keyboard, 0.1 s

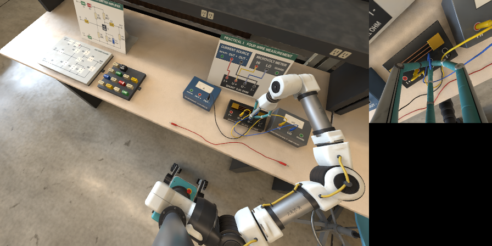R 394 763 337, 3 100 0, 2 0 -100, 7, tips 0 -10 199, 8 5 199, -9 5 199. Base. Camera 849, -1 93 36, 100 1 0

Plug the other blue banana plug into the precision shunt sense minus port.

> r3 z7 thumb 0 -2 0 index 3 1 0 middle -2 2 0
